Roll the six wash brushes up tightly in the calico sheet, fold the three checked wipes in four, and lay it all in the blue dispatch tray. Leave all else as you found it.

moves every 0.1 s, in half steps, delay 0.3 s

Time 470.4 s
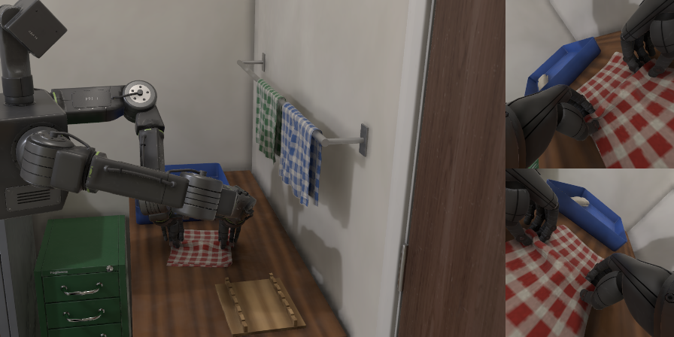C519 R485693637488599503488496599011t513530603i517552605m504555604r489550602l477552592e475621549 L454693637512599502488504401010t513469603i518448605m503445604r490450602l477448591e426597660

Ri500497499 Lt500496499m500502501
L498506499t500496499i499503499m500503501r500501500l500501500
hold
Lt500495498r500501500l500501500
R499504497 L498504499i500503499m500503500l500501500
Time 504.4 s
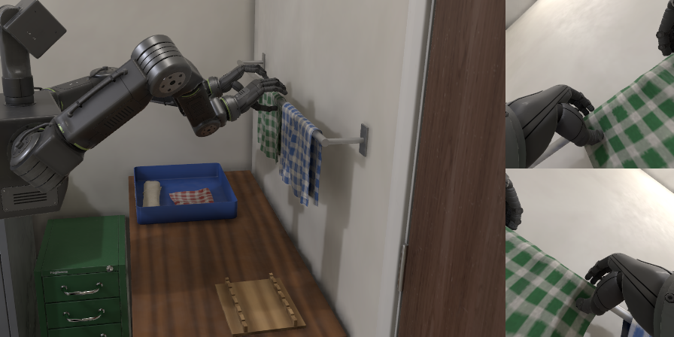C519 R519586627587534537533406508034t513516604i518563605m504563605r489563602l477565592e458553548 L510586672594534508466594493034t512484605i518437605m504438605r489437602l477435591e394594702

Rt500504500i500495500m500495500r500495500l500496500 Lt500495500i500505500m500505500r500505500l499505500
Rr500495500 Lt500495500i500505500r500505500l500505500
Rt500504500i500495500m500495500r500495500l500496500 Lt500495500i500505500m500505500r500505500l500506500
Rt500503500i500495500m500495500r500495500l500496500 Lt500495500i500505500m500505500r500505500l500505500
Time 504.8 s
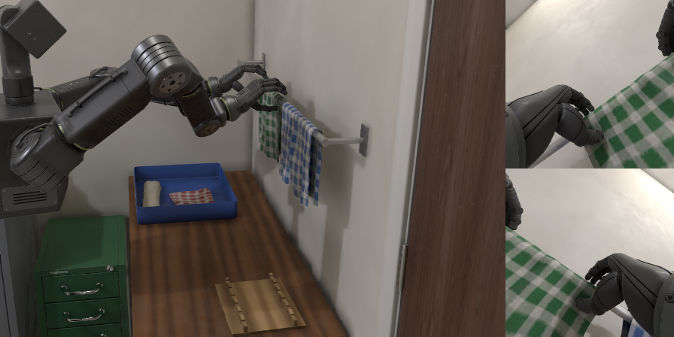C519 R519586627587534537534406508033t513517604i518562605m504563605r489563602l477565592e458553548 L510586672594534508466594493033t512484605i518438605m504438605r489437602l477436591e394594702

Rt500503500i500495500m500495500r500495500l500496500 Lt500495500i500505500m500505500r500505500l500505500
Rt500503500i500494500m500495500r500495500l500495500 Lt500496500i500506500m500505500r500506500l500505500
Rt500504500i500494500m500495500r500495500l500495500 Lt500495500i500506500m500506500r500506500l500505500
Rt500504500i500493499m500494499r500494500l500495500 Lt500495500i500508499m500507499r500507499l500505500
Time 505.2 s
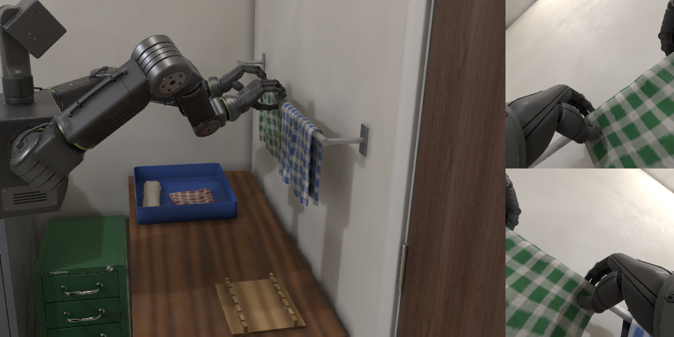C519 R519586627587534537533406508023t513521604i518556605m504556605r489556602l477560592e458553548 L510586672594534508466594493022t513478605i518444605m504444605r489444602l477443592e394594702

Rt500504500i499491499m500493499r500493499l500494500 Lt500494500i500509499m500508499r501508499l500505500
Rt500505500i499495499m500493499r501492499l500494500 Lt500495499i500505498m500504498r501504499l500505500
Rt500506500i499496499m500498499r501497499l500494500 Lt501490498i499509498m500506498r501505498l500505500
Rt500506499i500492498m500496498r501495498l500494500 Lt501485496i499511497m500508497r501506498l500504500
